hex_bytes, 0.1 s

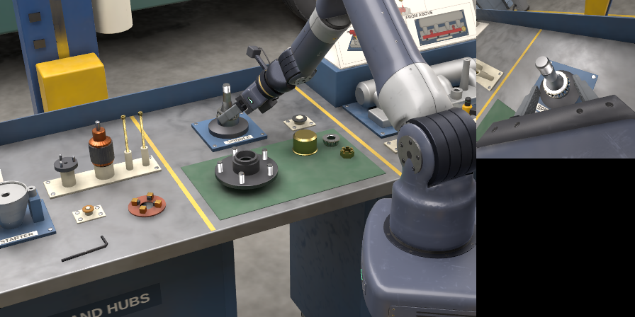R -49 851 1667, -67 65 35, 46 0 89, 68. Base. Camera 910, -2 51 86, 100 4 0

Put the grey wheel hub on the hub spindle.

7DA7A974182A8017DC613800800800
